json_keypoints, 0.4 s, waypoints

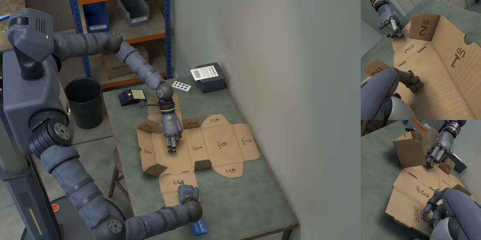R 477 -276 4, 4 23 -97, 16 96 23, 28, tips 16 17 107, 16 77 108, 6 43 74, -10 40 66, -21 39 60. L 493 18 16, 1 -1 -100, -1 100 -1, 78, tips 16 2 124, 24 -93 125, 7 -90 124, -10 -41 64, -22 -39 58. Base. Camera 221 -1229 1543, 17 66 -74, 97 -25 0
{"right": {"points": [472.3, -302.8, 120.3, 473.1, -299.0, -2.0, 480.7, -252.4, 9.1], "thumb": [16.2, 16.7, 106.6], "index": [16.0, 76.9, 107.9], "middle": [6.1, 43.3, 74.2], "ring": [-10.0, 40.3, 66.0], "little": [-21.0, 39.2, 59.5]}, "left": {"points": [491.1, 18.9, 136.1, 492.2, 67.2, 15.7, 493.1, -31.3, 16.5], "thumb": [15.7, 1.9, 123.9], "index": [23.5, -92.8, 124.9], "middle": [6.7, -90.4, 124.3], "ring": [-9.6, -40.7, 64.5], "little": [-21.6, -38.9, 58.3]}, "base": [0.0, 0.0, 0.000]}

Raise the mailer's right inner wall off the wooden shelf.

{"right": {"points": [475.7, -280.8, 135.6, 476.2, -276.8, 13.3, 483.7, -230.8, 24.2], "thumb": [15.8, 16.7, 106.6], "index": [15.6, 76.8, 107.9], "middle": [6.1, 43.5, 74.5], "little": [-20.6, 39.2, 59.6]}, "left": {"points": [491.2, 20.8, 124.5, 491.3, 68.7, 4.4, 491.9, -27.5, 4.6], "thumb": [15.1, -1.6, 125.0], "index": [23.5, -92.3, 125.8], "middle": [6.7, -92.3, 125.5], "ring": [-9.6, -40.8, 63.8], "little": [-21.3, -38.8, 58.3]}, "base": [0.0, 0.0, 0.001]}
